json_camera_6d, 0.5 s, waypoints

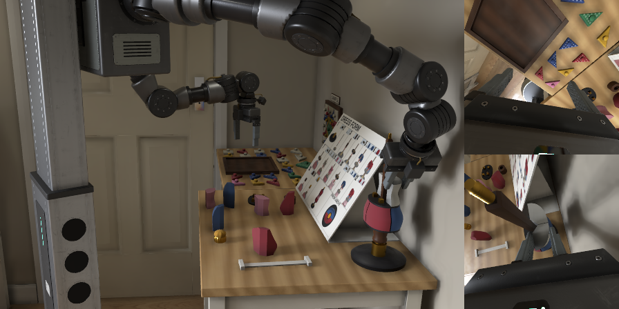R 374 65 1114, -5 63 78, 100 0 7, 30. L 50 -55 1773, -1 96 26, 53 23 -81, 110. Base. Camera 556, 1 -96 -26
{"right": {"position": [0.374, 0.065, 1.114], "rotation": [-0.046, -0.780, 0.624, 0.998, -0.004, 0.068], "gripper": 0.030}, "left": {"position": [0.050, -0.055, 1.773], "rotation": [0.845, -0.135, 0.517, 0.534, 0.226, -0.815], "gripper": 0.110}, "base": [0.000, 0.000, 0.000]}

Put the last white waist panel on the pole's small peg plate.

{"right": {"position": [0.373, 0.066, 1.114], "rotation": [-0.042, -0.781, 0.624, 0.998, -0.006, 0.059], "gripper": 0.040}, "left": {"position": [0.051, -0.054, 1.772], "rotation": [0.845, -0.135, 0.517, 0.534, 0.226, -0.815], "gripper": 0.110}, "base": [0.000, 0.000, 0.000]}
